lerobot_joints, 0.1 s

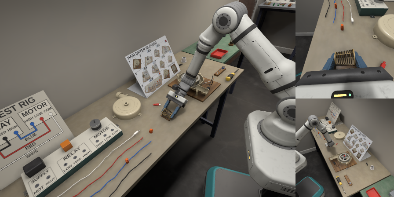R joints 27 46 116 77 51 17, 560 -62 28, 37 66 -65, 91 -41 9, 54. Torso joints 554. Base. Camera 395 580 701, 31 -70 -64, -94 -33 -8
{"j1.pos": 26.6, "j2.pos": 46.2, "j3.pos": 115.5, "j4.pos": 77.0, "j5.pos": 50.8, "j6.pos": 16.8, "grip.pos": 49, "t1.pos": 554.4, "forward.pos": 0.0, "left.pos": 0.0, "turn_left.pos": 0.0}

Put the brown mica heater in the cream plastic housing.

{"j1.pos": 28.2, "j2.pos": 42.2, "j3.pos": 116.5, "j4.pos": 73.3, "j5.pos": 52.1, "j6.pos": 20.2, "grip.pos": 44, "t1.pos": 554.6, "forward.pos": 0.1, "left.pos": 0.0, "turn_left.pos": 0.0}
